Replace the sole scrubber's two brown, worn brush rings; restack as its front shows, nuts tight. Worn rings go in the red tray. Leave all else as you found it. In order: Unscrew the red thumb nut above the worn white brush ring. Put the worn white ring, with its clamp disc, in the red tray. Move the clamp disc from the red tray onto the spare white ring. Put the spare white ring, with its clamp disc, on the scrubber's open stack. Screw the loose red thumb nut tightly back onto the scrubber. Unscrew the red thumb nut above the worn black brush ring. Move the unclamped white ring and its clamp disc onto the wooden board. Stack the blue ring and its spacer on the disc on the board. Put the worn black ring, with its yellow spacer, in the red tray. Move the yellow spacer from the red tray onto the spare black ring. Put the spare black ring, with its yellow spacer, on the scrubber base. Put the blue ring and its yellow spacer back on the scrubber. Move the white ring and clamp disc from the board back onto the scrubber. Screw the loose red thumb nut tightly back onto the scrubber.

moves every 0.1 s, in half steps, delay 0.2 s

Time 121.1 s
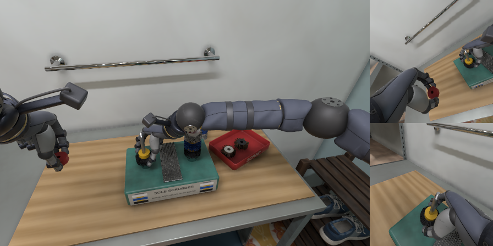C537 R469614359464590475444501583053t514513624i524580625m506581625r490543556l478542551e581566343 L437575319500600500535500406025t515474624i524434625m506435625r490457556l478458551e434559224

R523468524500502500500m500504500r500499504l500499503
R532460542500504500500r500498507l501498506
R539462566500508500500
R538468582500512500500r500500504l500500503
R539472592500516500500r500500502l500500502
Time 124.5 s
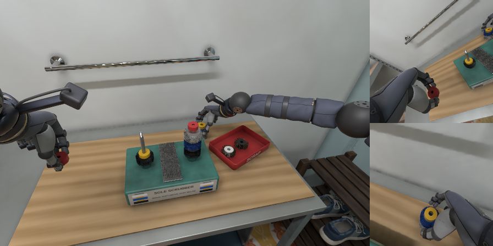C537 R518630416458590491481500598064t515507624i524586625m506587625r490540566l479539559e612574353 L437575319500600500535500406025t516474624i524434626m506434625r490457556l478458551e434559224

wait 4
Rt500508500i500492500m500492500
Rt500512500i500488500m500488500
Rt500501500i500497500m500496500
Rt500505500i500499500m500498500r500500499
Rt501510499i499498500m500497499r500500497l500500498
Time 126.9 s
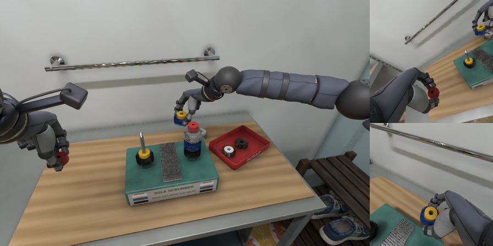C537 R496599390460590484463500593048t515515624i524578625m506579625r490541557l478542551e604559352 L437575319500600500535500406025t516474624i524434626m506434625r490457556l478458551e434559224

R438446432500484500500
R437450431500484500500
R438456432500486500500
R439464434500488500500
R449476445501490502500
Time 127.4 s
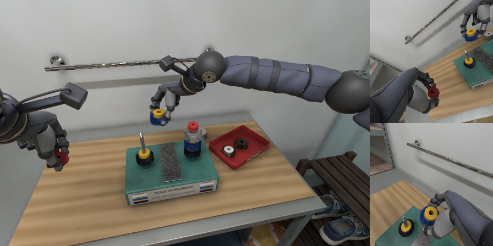C537 R480585371463590478450500587048t515515624i524578625m506579625r490542556l478542551e591552347 L437575319500600500535500406025t516474624i524434626m506434625r490457556l478458551e434559224

R464488458501492502500
R479500475
R491512491498498501500
R499516498
hold
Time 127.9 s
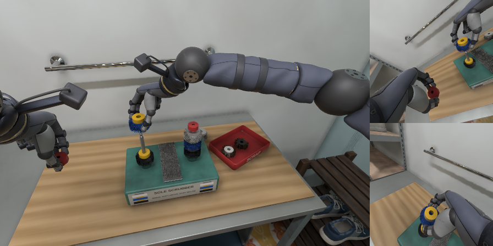C537 R469581359464590476444500583048t515515624i524578625m506579625r490542556l478542551e581549341 L437575319500600500535500406025t516474624i524434626m506434625r490457556l478458551e434559224

hold
R500500500
hold
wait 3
R502508499
R502518499
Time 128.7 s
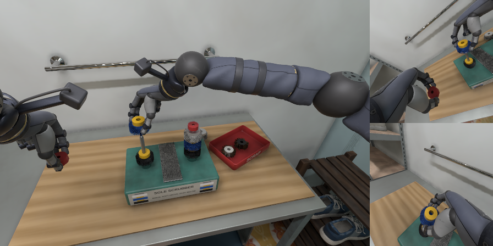C537 R469583359464590475444500583048t515515624i524578625m506579625r490542556l478542551e580551341 L437575319500600500535500406025t516474624i524434626m506434625r490457556l478458551e434559224

R503526501
R503528501
R502530499
R500532500
R500538500
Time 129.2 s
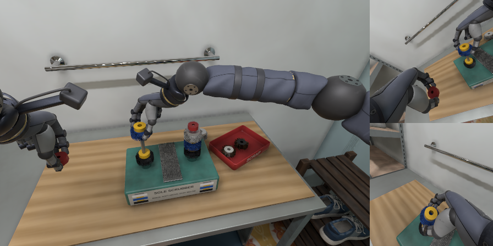C537 R469589359464590475444501583048t515515624i524578625m506579625r490542556l478542551e581553342 L437575319500600500535500406025t516474624i524434626m506434625r490457556l478458551e434559224

R502544499
R502548499
R500548500502500499500
R500540500
R500526500
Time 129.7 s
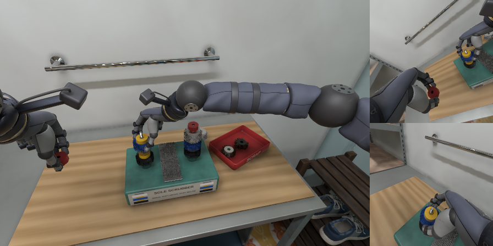C537 R469601359464590475444500583048t515515624i524578625m506579625r490542556l478542551e582558343 L437575319500600500535500406025t516474624i524434626m506434625r490457556l478458551e434559224

R502512499
hold
hold
hold
hold
Rt501508499i500497500m500496499
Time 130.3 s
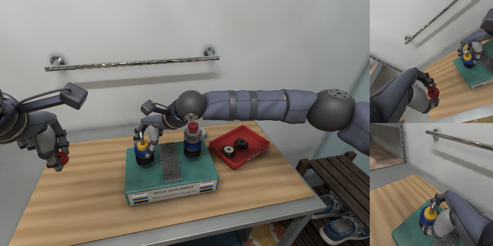C537 R469606359464590476444500583048t515515624i524578625m506579625r490542556l478542551e581561343 L437575319500600500535500406025t516474624i524434626m506434625r490457556l478458551e434559224

R500498500t500501500i500500501m500499500
Rt500498500i500502500m500502500
R501498502t500497500i500503500m500503500
R509496505t500497500i500504499m500504500
R520492513t500493500i500507500m500507500r500499502l500499501
R533486526t500494500m500505500l501498505
R545484542t500496500r500499506l500499504
R549494563498506501500l501498504
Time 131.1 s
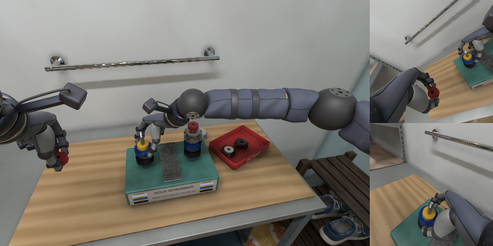C537 R471605360464590476444500583058t515511625i524583625m506584626r490542557l478541551e583561344 L437575319500600500535500406025t516474624i524434626m506434625r490457556l478458551e434559224

R544506581500514500500l500499505
R538514591500516500500r500500502
R536518592500516500500r500500502
R541524589500516500500r500500502
R550526584500516500500r500500502
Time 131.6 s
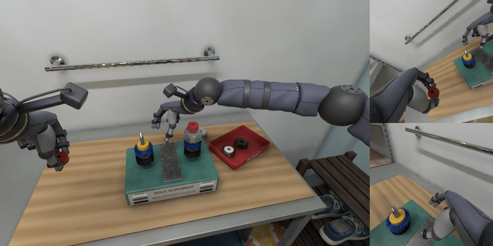C537 R482604379462590479451500587065t515506624i524587626m506587625r490541563l478539558e591562348 L437575319500600500535500406025t516474624i524434626m506434625r490457556l478458551e434559224

R560532577500518500500r500500502
R567534568500518500500
R573538558500518500500
R578542551502516499500
R579542544502516499500
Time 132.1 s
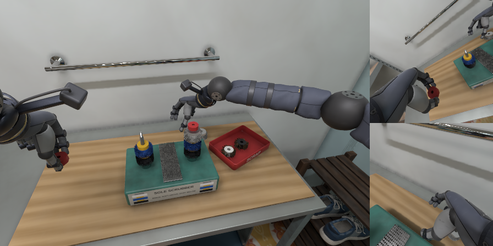C537 R494611399460590484464501593065t515506625i524587626m506587625r490540565l478539559e597566350 L437575319500600500535500406025t516474624i524434626m506434625r490457556l478458551e434559224

R576540541500514500500
R561538533500512500500
R543532524500510500500
R521526512
R508524503
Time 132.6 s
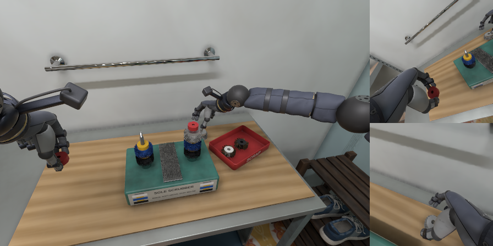C537 R516623414458590490479500598065t515506625i524587626m506587625r490540566l478539559e611571353 L437575319500600500535500406025t516474624i524434626m506434625r490457556l478458551e434559224

R502514499
hold
hold
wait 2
R500500500
hold
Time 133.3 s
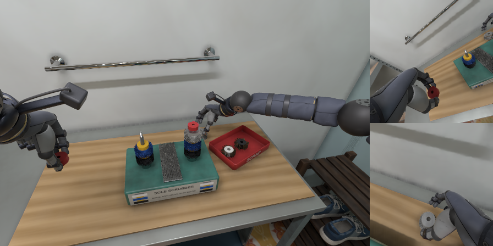C537 R519628415457590491481500598065t515506625i524587626m506587625r490540566l478539559e612573353 L437575319500600500535500406025t516474624i524434626m506434625r490457556l478458551e434559224

hold
R500510500
R500522500
R500534500
R500538500
R500534500
R500526500
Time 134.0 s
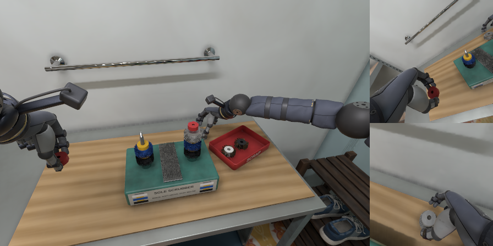C537 R518631415457590492481500598065t515506625i524587626m506587625r490540566l478539559e611575353 L437575319500600500535500406025t516474624i524434626m506434625r490457556l478458551e434559224

R502514499
hold
hold
hold
hold
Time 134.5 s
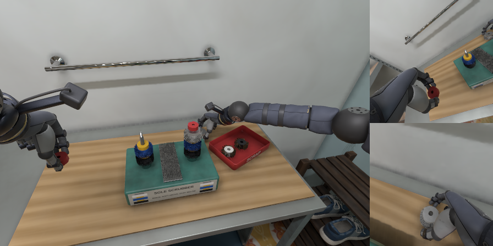C537 R519638415457590491481500598065t515506625i524587626m506587625r490540566l478539559e610579352 L437575319500600500535500406025t516474624i524434626m506434625r490457556l478458551e434559224

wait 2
Rt500508500i500492500m500492500
Rt500512500i500489500m500488500
Rt500511500i500489500m500489500
Rt500503500i499499500m500498500 Lt501487497i498509497m500504499
Rt501508499i499499499m500497499r500500498l501501499
Rt501514498i499497499m500495498r500500497l501501497
R500494500i500495499m500494498
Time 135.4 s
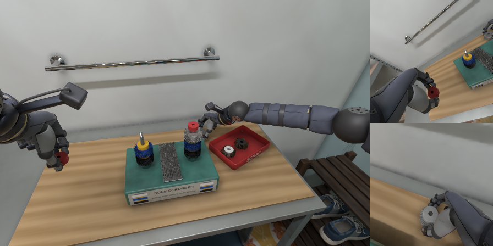C537 R519638415457590492481500598050t515513625i524578626m506579626r490540566l478539559e610578352 L437575319500600500535500406025t516474624i524434625m506434626r490457556l478458551e434559224

R500486500t500514498i500492499m500491498r500500497
R499466498t500514498m500490498r500500497l500500498
R496446495l500500498
R485432483500496500500r500500497l500501498
R470430466500492500500
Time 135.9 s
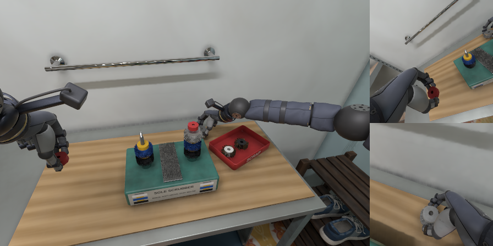C537 R518633415457590492481500598048t515515624i524578625m507579625r490540561l479540555e611577352 L437575319500600500535500406025t516474624i523434625m506434626r490457556l478458551e434559224

R457430454500488500500r500501497l500501498
R449432447500488500500
R448434443500488500500
R447436441500486500500r499501498l500501498
R447436441498486501500
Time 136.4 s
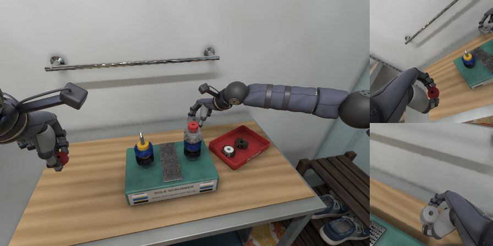C537 R508615404458590488473500596048t515515624i524578625m507579625r490541558l478541553e610567353 L437575319500600500535500406025t516474624i523434625m506434626r490457556l478458551e434559224

R447436441498486501500
R447436441500486500500
R447436441500486500500
R444438441500488500500
R443444439500488500500
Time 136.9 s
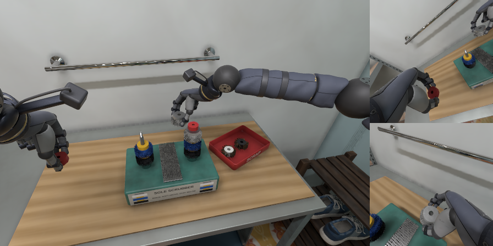C537 R494597388460590483460500592048t515515624i524578625m507579625r490542556l478542551e603558352 L437575319500600500535500406025t516474624i523434625m506434626r490457556l478458551e434559224

R441452435500486500500
R438458432500486500500
R439466434500488500500
R443472439500490500500
R455482449500490500500
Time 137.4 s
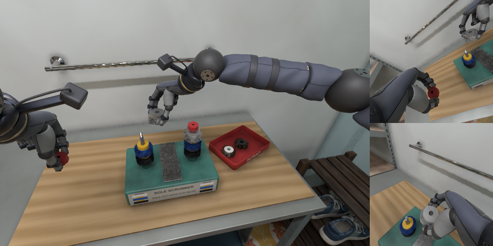C537 R478584370463590478449500586048t515515624i524578625m507579625r490542556l478542551e590551346 L437575319500600500535500406025t516474624i523434625m506434626r490457556l478458551e434559224

R469492464
R481502480499496503500
R494512492
R499514498500500500500
hold
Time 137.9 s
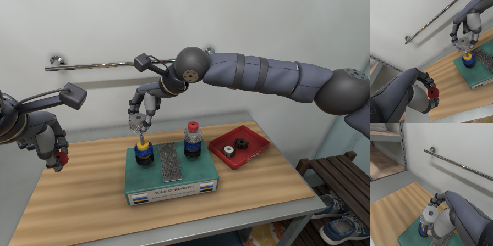C537 R469582359464590475444500583048t515515624i524578625m507579625r490542556l478542551e581549341 L437575319500600500535500406025t516474624i523434625m506434626r490457556l478458551e434559224

R500502500
hold
Lt501487497i499508498
hold
hold
hold
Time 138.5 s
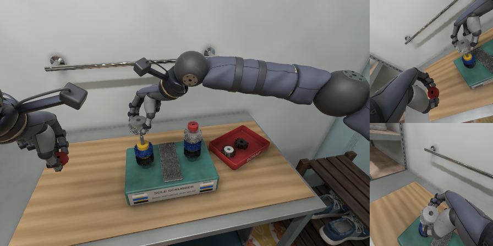C537 R469583359464590476444500583048t515515624i524578625m507579625r490542556l478542551e580550341 L437575319500600500535500406025t515474624i523434625m506434626r490457556l478458551e434559224

R502508499
R502516499
R502524499
R503526501
R502528499
R500528500
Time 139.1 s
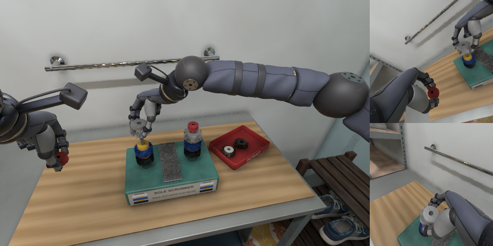C537 R469586359464590475444500583048t515515624i524578625m507579625r490542556l478542551e581551342 L437575319500600500535500406025t515474624i523434625m506434626r490457556l478458551e434559224

R500528500
R502528499
R502524499
R501520502
R500512500
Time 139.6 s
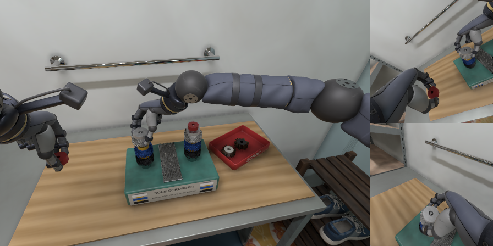C537 R469594359464590475444500583048t515515624i524578625m507579625r490542556l478542551e581555343 L437575319500600500535500406025t515474624i523434625m506434626r490457556l478458551e434559224

hold
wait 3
Rt501508499i499497500m500495499
R500498500t499500500i500499500m500499500
Rt500499500i500502500m500502500
R503498501t500498500i500503500m500503500
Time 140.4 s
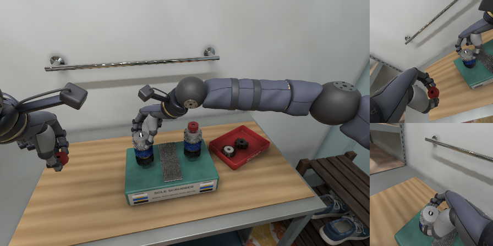C537 R469597359464590475444500583048t515515624i524578625m507579625r490542556l478542551e581557343 L437575319500600500535500406025t515474624i523434625m506434626r490457556l478458551e434559224

R510494506t500497500i500504500m500504500
R520490513t500493500i500507500m500507500r500499502l500499501 L503500501
R537482522t500494500m500505500r501497503l501498505 L509500509501498502500
R554474534r500499506l500499503 L517502521501492502500
R568464543l501499506 L532506538500484500500
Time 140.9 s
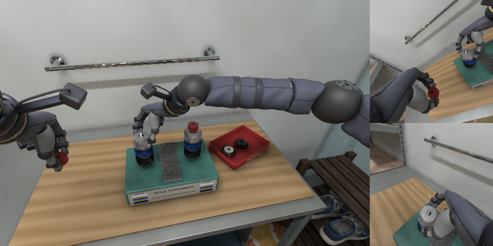C537 R471596360464590476444500583058t515510624i524583625m507584625r490542556l478542551e583556344 L437575319500600500535500406025t515474624i523434625m506434626r490457556l478458551e434559224

R576456545i499500500r500500503l501499504 L547510555500476500500
R579454548500500500500r500500502 L558512569500470500500
R582458549r500500502l500500502 L566512579500466500500
R585464550r500500502l500500501 L569512582500464500500e517454612
R588470553500502500500r500500502l500500501 L569514582500464500500
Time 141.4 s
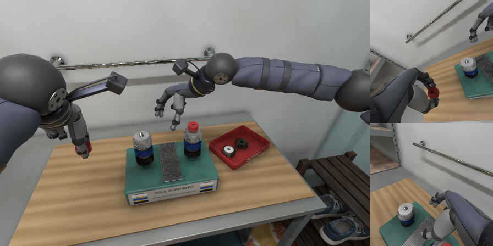C537 R489586372464590476445500583065t515506624i524586625m507587625r490540563l479539558e600552350 L446577331499600500551501414025t515474624i523434625m506434626r490457556l478458551e433554237

R588474553r500500502 L566512579500464500500
R587476551 L563514574502466499500
R577480544 L550514560503474501500
R563482538 L534514541501482502500m500505498
R544488525499502498500 L517518521500490500500
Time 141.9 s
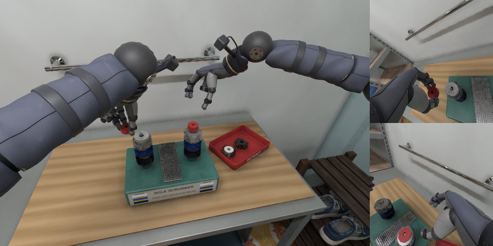C537 R512578386463590476445500584065t515506624i523586625m507587625r490540566l479539559e619551353 L464581353500600500576500435025t515474624i523434625m506434626r490457556l478458551e440544269

R527492514 L505520506
L500514500
R503498501
hold
hold
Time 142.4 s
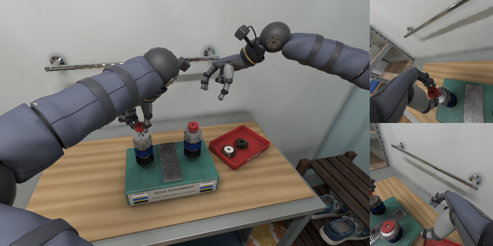C537 R523575393464590476446500584065t515506624i523586625m507587625r490540566l479539559e626551353 L469585359499600500581501442025t515474624i523434625m506434625r490457556l478458551e444544277

hold
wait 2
L500500500
L500504500
L500508500
L500510500
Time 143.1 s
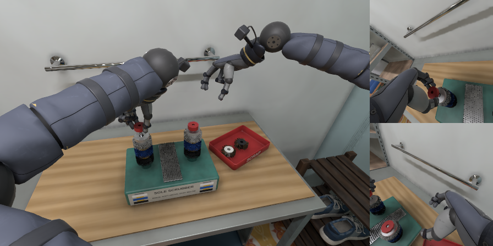C537 R523575393464590476446500584065t515506624i523586625m507587625r490540566l479539559e626551353 L469585359499600500581501442025t515474624i523434625m506434625r490457556l478458551e444544277

L500510500
L500510500
R500500500 L499510498
L500510500
L500508500
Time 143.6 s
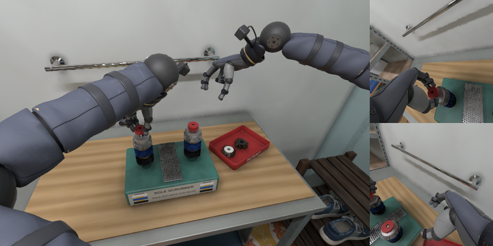C537 R523575393464590476446500584065t515506624i523586625m507587625r490540566l479539559e626551353 L469588359499600500581501442025t515474624i523434625m506434625r490457556l478458551e444545277

L500504500500506500500
L500502500500540500500e482504469
L500502500500576500500
L500502500499592498500t503486497
L500502500499594498500
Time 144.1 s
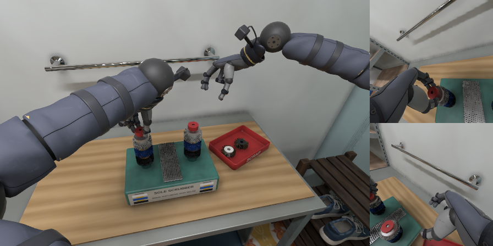C537 R523575393464590476446500584065t515506624i523586625m507587625r490540566l479539559e626551353 L469589359499600500568501427025t515474624i523435625m506434625r490457556l478458551e442546275

L500502500500594500500e481520456
L500502500500594500500
L500502500500592500500
L498502501500592500500t500487497
L498502501500592500500
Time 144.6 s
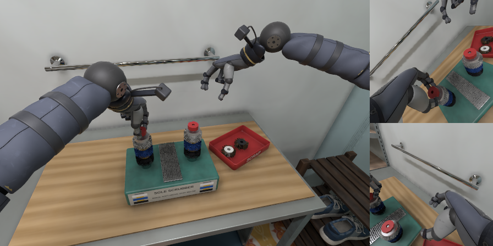C537 R523575393464590476446500584065t515506624i523586625m507587625r490540566l479539559e626551353 L469589359499600500496500400025t517474624i523434625m506435625r490457556l478458551e436552262

L500502500500592500500
L500502500500564500500e512508534
L500502500500528500500
hold
Lt498487496
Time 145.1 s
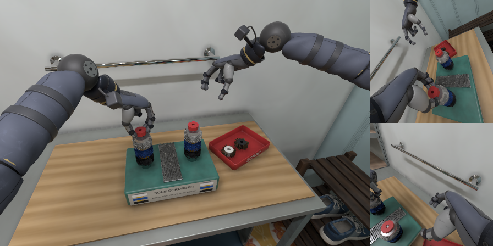C537 R523575393464590476446500584065t515506624i523586625m507587625r490540566l479539559e626551353 L469589359500600501426500433025t517474624i524434625m506435625r490457556l478458551e438557269

hold
hold
Lt500492498i500505498m500503499
Lt500499500i500501500m500501500
Lt501501500i500499500m500499500
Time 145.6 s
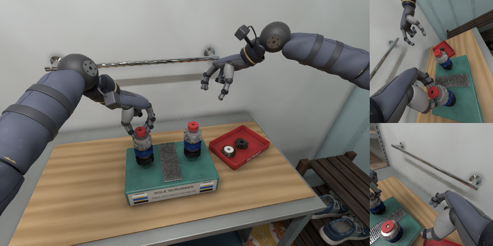C537 R523575393464590476446500584065t515506624i523586625m507587625r490540566l479539559e626551353 L469589359500600501425500434025t516474624i524434625m506435625r490457556l478458551e438557269

Lt500502500i499497500m500497500
Lt500503500i500496500m500496500
Lt500506500i500493500m500492500r500501501l500501501
Lt499507500i500492500m500491500r500501502
L500498500r500502506l501502505
Lr500501504l501501504
Lr500503504l501502504
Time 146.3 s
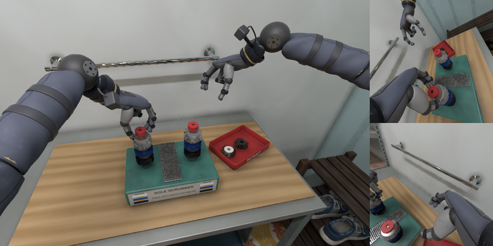C537 R523575393464590476446501584065t515506624i523586625m507587625r490540566l479539559e626551353 L469590359500600500425500434037t516479624i524427625m506428625r490457556l478459551e438557269

L504500503r500501505l500501504
L511498508l500500504
L515498517500496500500
L509498531500486500500
L504500540500478500500r500500501
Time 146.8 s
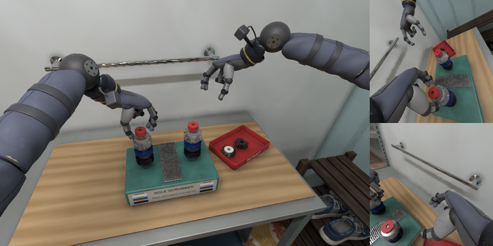C537 R523575393464590476446500584065t515506624i523586625m507587625r490540566l479539559e626551353 L470589360500600500425500434045t515483624i524423625m506423625r490460565l478461558e439557270

L509500540500476500500
L519500533500474500500t499492500
L529498519502474499500t502490500e503484501
L533498504503474501500t505489500
L529498486500474500500t508492500
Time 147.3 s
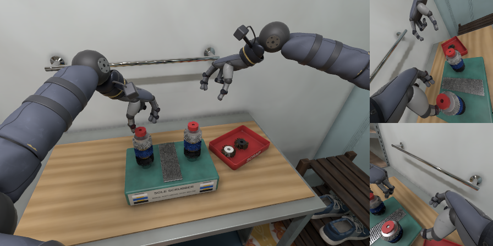C537 R522575393464590476446501584065t515506624i523586625m507587625r490540566l479539559e626551353 L471589369500600500439499421052t510490624i523423625m506423625r490460566l478461560e441555275

L518500473500474500500t509497500
L500502469500472500500t507502501
L481502471500472500500t505505501
L467502478500474500500t501508501
L462500490500474500500t498509501
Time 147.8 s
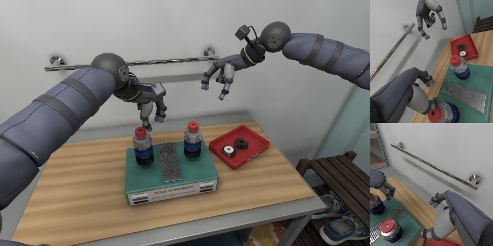C537 R523575393464590476446500584065t515506624i523586625m507587625r490540566l479539559e626551353 L477589366499600500459500409037t518475623i524423625m506423625r490460566l478461560e439552271

L455500504500474500500t494510501
L455500518501476502500t492509501
L461502530501474502500t489504500
L480502537502474499500t489494500
L502502537502476499500t488487500
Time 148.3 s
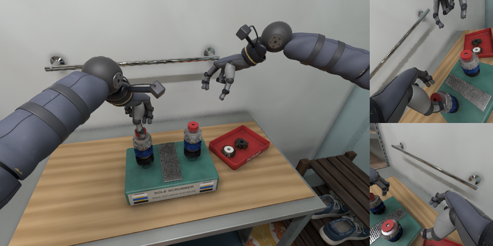C537 R524575392464590476446500584065t515506624i523586625m507587625r490540566l479539559e626551353 L469589364499600500482500402055t527493625i523423625m506423625r490460566l478461560e438552266

L519500529501476502500t493484500e514482524
R505500502 L532500515501476502500t500484500
L533498499500474500500t506488500
L526500481500474500500t510495500
R499498498 L512500470500474500500t510501501
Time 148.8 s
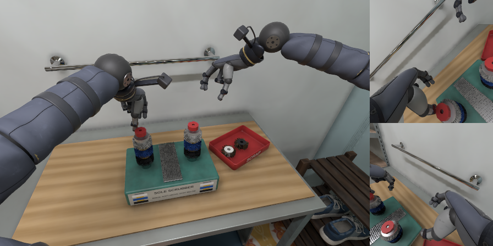C537 R523575393464590476446501584065t515506624i523586625m507587625r490540566l479539559e626551353 L468589371499600500505500400044t504482623i523423625m506423625r490460566l478461560e441549272

L496502464500472500500t508507501
L479502466500472500500t504511502
L465504470500474500500t499515502
L455504480500474500500t494516502
L448504494498474501500t491517501
